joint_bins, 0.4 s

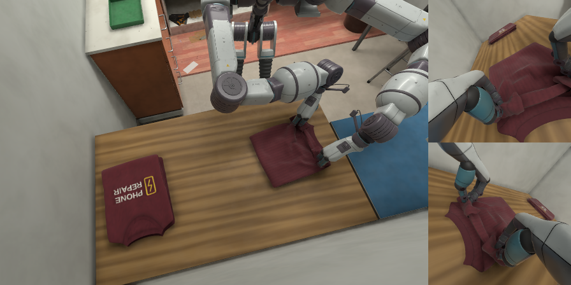R joints 109 -2 -104 112 -120 114 -29, 489 194 853, 0 0 -100, 79 -61 0, 0, tips 18 52 151, 29 68 154, 5 69 154. L joints 93 66 -79 106 94 -48 -28, 679 270 851, 0 0 -100, -49 87 0, 0, tips 18 -52 151, 28 -69 154, 6 -67 154. Torso joints 432. Base. Camera 1017 -164 1801, -40 -6 -92, -3 100 -5

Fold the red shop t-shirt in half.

127 131 129 127 130 122 125 0 128 128 128 128 128 128 128 128 128 130 125 126 127 122 121 134 0 128 128 128 128 128 128 128 128 128 128 128 128 128
